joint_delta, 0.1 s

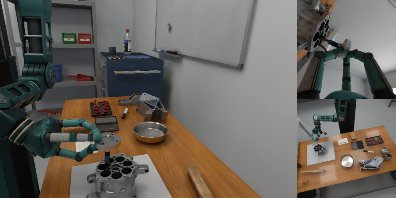R joints 94 3 90 50 -89 -86, 285 -343 191, 99 -12 0, 0 1 100, 5, tips 0 -20 152, 6 3 148, -5 3 151. Torso joints 708. Base. Camera 332 -762 427, 18 93 -31, 98 -17 3

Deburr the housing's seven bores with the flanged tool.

R497475522503503500515t500529484i478487482m529483473 B500500500
